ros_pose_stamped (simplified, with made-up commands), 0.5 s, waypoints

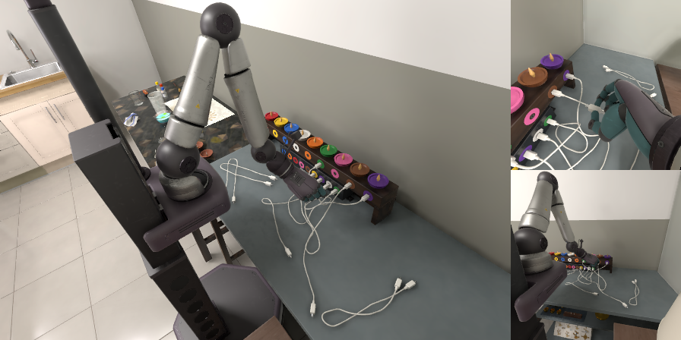R 408 -180 137, 50 0 -87, 0 -100 1, 2, tips 18 35 106, 19 58 108, 7 45 63, -10 43 56, -22 42 51. Base. Camera -40 -634 801, 35 67 -65, 82 -55 -13
pose: {position: {x: 0.4083, y: -0.1805, z: 0.1374}, orientation: {x: 0.966, y: 0.002, z: 0.259, w: 0.003}}
gripper: {position: 0.0017}
thumb: {thumb_x: 0.0176, thumb_y: 0.0349, thumb_z: 0.1064}
index: {index_x: 0.0187, index_y: 0.0581, index_z: 0.1085}
middle: {middle_x: 0.0065, middle_y: 0.0450, middle_z: 0.0630}
ring: {ring_x: -0.0104, ring_y: 0.0429, ring_z: 0.0557}
little: {little_x: -0.0221, little_y: 0.0422, little_z: 0.0509}
base: {forward: 0.0000, left: 0.0000, turn_left: 0.000}

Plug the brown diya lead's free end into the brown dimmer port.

pose: {position: {x: 0.4316, y: 0.0071, z: 0.1004}, orientation: {x: 0.966, y: 0.003, z: 0.258, w: 0.017}}
gripper: {position: 0.0008}
thumb: {thumb_x: 0.0209, thumb_y: 0.0581, thumb_z: 0.0913}
index: {index_x: 0.0234, index_y: 0.0351, index_z: 0.0909}
middle: {middle_x: 0.0066, middle_y: 0.0443, middle_z: 0.0627}
ring: {ring_x: -0.0106, ring_y: 0.0432, ring_z: 0.0556}
little: {little_x: -0.0217, little_y: 0.0422, little_z: 0.0507}
